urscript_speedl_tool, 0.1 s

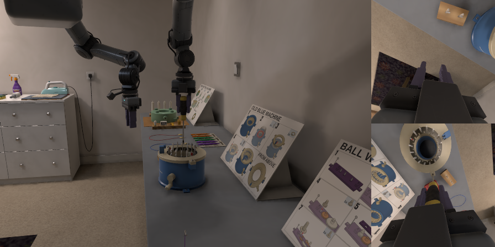R -7 207 1124, -1 100 0, -99 -1 11, 30. L -238 282 1181, 1 100 0, 48 -1 -88, 36. Base. Camera 473, 0 23 97, 100 -1 0

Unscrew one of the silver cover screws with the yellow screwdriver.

speedl(in_tool([0.002, 0.017, 0.000, 0.08, 0.03, -2.00]), a=5) # right
rq_move(255) # right
speedl(in_tool([0.000, 0.000, 0.000, 0.00, 0.00, 0.00]), a=5) # left
rq_move(158) # left
set_base([0.000, 0.000, 0.00])
